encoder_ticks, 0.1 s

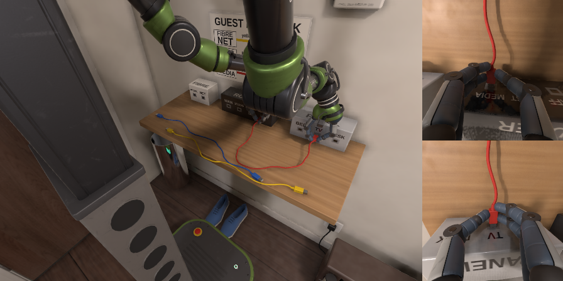R joints -6 13 64 -34 -77 -88, 533 -221 871, -3 11 -99, -19 97 12, 8, tips 0 -13 144, 12 12 146, -12 14 148. L joints -30 26 45 -28 -91 -55, 512 14 870, -3 -9 -100, -2 100 -9, 8, tips 0 11 144, 12 -12 146, -12 -15 147. Torso joints 829. Base. Camera -143 -390 1419, 51 56 -65, 68 -73 -9
1984,2196,2780,1659,1174,1046,8,0,-13,144,12,12,146,-12,14,148,1702,2341,2558,1724,1009,1426,8,0,11,144,12,-12,146,-12,-15,147,829,0,0,2048

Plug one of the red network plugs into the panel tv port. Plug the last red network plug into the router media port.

1984,2234,2724,1657,1188,1056,0,0,0,139,12,2,142,-12,1,143,1714,2387,2479,1719,1044,1434,0,0,-1,139,12,-2,143,-12,-3,143,829,0,0,2048
